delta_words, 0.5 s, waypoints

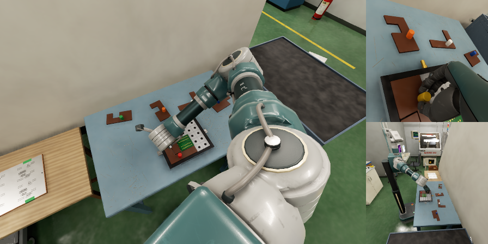R -61 682 340, -6 100 -1, 33 3 94, 10, tips 15 32 124, 24 57 125, 6 57 125, -10 43 56, -22 42 51. Base. Head -44 58. Camera 726, 0 85 53, 100 0 0

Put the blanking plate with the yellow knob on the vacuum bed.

R up 1 tipaway 0 open 20t500490500i500514500m500514500r500499504l501499501 B500500500 E501500
